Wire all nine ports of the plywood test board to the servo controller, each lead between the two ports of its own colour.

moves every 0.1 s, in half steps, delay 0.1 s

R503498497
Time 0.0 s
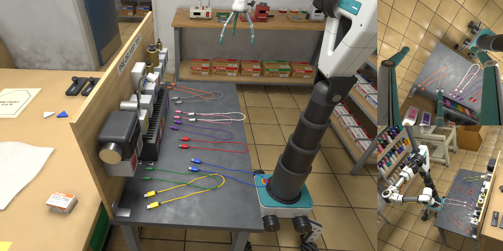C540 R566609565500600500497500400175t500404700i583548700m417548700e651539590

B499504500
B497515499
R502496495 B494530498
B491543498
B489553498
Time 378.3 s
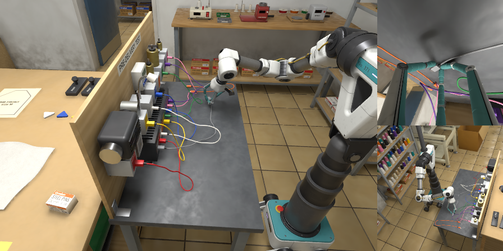C540 R532681523479587545410501457013t500480698i506505697m493508698e629635523

Rt500494500i508504501m493503500
Rt500492501i516508503m489505501
Ri518508504m490504501
Rt500498501i519508504m494501501
R501502497500502500500t500502500i519508504
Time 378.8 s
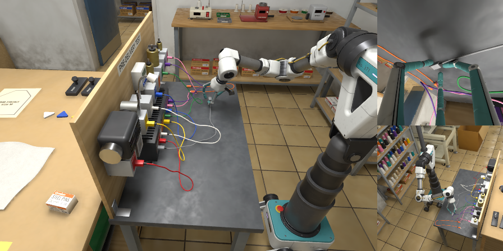C540 R532680523479587545410500457031t500472699i512508696m480513699e629635523

R498506501500516500500t500503500i519508505
R494508505500532500500t500504500i519509505
R491510509501542502500i520509506
R490512511501544502500i520510506
R493514510502532499500t500501500i511507505m503498499
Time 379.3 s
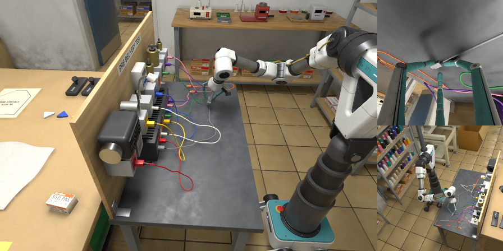C540 R531679524487587548403499474031t500476699i517507696m479512700e624637520

Ri508507505m501500500
Ri509508505
Ri512508505
Ri515508506
Ri517508507
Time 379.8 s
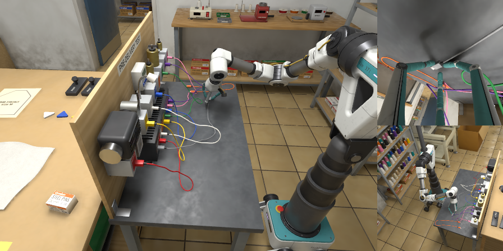C540 R531680525492587549401500485028t500477699i512510696m480512700e620639517

Rt500498500i520509507m498501500
R502510504i522510507
R499512507i524510507
R499512513i526511507
R501514522i527512507
R503516521i527513507
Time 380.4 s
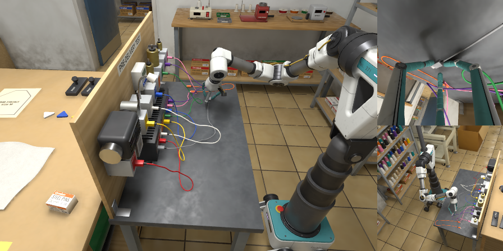C540 R531679526492587549401499485033t500475699i516509697m478513700e620638517

Rt500501500i517509506m502499500
Rt500502500i504501503m504497499
R504518500t500511497i491492498m515491495
R505516496t500518494i483487494m523487491
R504510494t500523492i478483490m527484488
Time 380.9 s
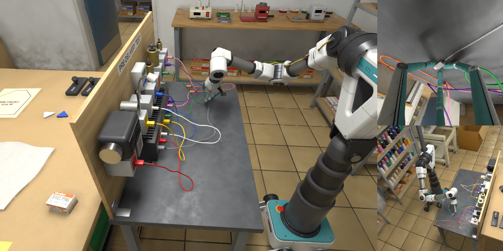C540 R531681528492587549401500485016t500481698i507508695m488507697e621638518

R504506489i482485491m520486491
R503504488t500521494i484485492m515485493
R503504488i484484492
R501504488t500521493m515484492
hold
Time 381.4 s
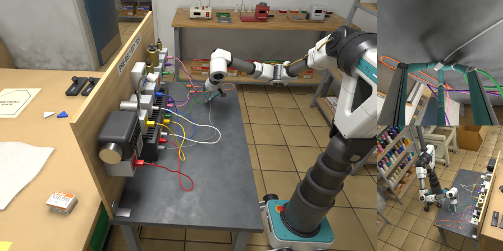C540 R531681527493586550401500485010t500483697i503507695m494506696e620638517

hold
Ri486483491m515484492
hold
Rm514483492
R501498497500500500500
hold
Rt500522493i487482491m514482492
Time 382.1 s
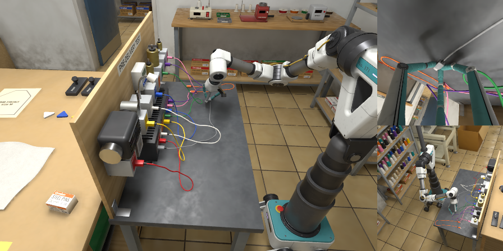C540 R531681526493586550401501485010t500482697i502507695m494505696e620639517

R502498499
R502496499
Ri487482491m512482492
hold
R501498497
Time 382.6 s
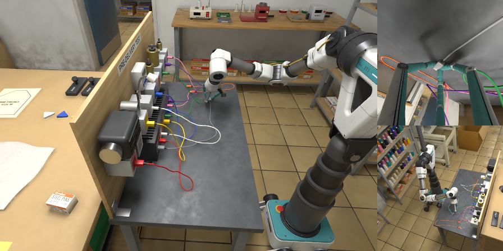C540 R531681526493586550401501485009t500481698i502506695m493504696e620638517

hold
Rt500513496i494491496m506490496
Rt500501500i500499500m500499500
Rt500499500i502501500m499500500
Rt500499500i502501500m498501500
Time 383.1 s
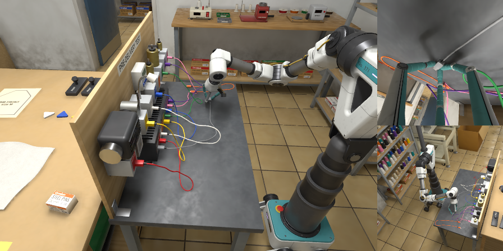C540 R531681526493586550401500485012t500479698i503506696m492505696e620638517

Rt500499500i502500500
Rt500498500i502500500m498501500
Rt500497500i503501500m498501500
Rt500497500
Rt500497500m499500500
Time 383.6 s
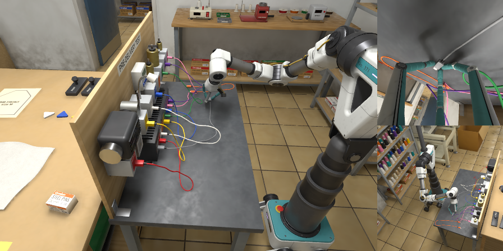C540 R531681526493586550401501485017t500477698i506508695m489507696e620639517

hold
R503492497500498500500t500499500i499499500m501499500
R507482490498494501500t500497501i513503504m492505503
R508466488499492503500t500501501
R509450485499490503500t500502501
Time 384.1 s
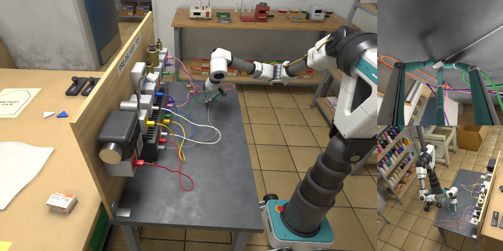C540 R531679526492587549401500483027t500474699i513509698m485509698e620638517

R507442486500488500500t500503501
R506444489500488500500t500505498i491495497m508495497
R505456491500490500500t500501500i501500500m499500500
R505474496i503501501
hold
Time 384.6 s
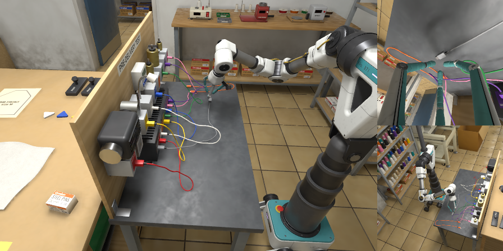C540 R532669523487587548403499475027t500478699i516509698m484510698e620635520

hold
hold
hold
R502496499 B500501500
R501496502 B500502500
R502496505 B500504500
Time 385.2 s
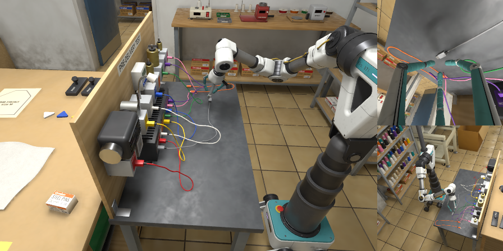C540 R532668523487587548403500475032t500477699i519511699m481511699e620634521

R501498508 B500505500
R502498510 B500506500
R502496514 B500507500
R504496518 B500508500
R505496520 B500509499
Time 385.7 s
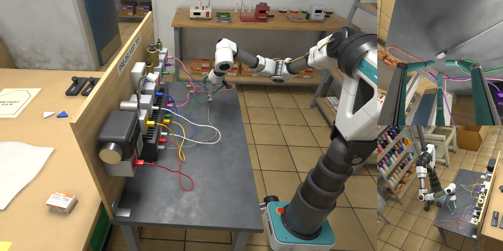C540 R532668523487587548403500475032t500477699i519511699m481511699e621634519

R504498523 B500510499
R503496525 B500511500
R503496525 B500512500
R503498527 B501513500
R505498531 B501514500
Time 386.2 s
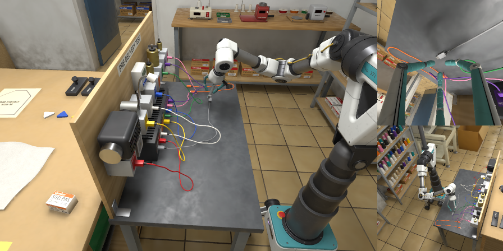C540 R532668523487587548403500475032t500477699i519511699m481511699e623632515

R504496533 B500515499
R504496533 B500515499
R504496533 B500515500
R503498536 B500516500
R505498540 B500516499
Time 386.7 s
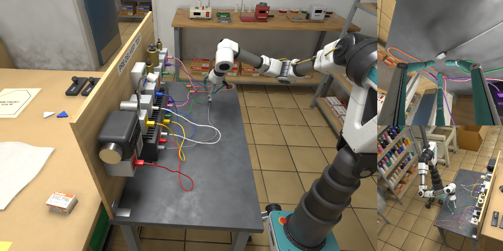C540 R532668523487587548403500475032t500477699i519511699m481511699e625630509

R505496540 B500516499
R504496538 B500517500
R504498538 B501517500
R504496538 B501517499
R504496538 B500517499
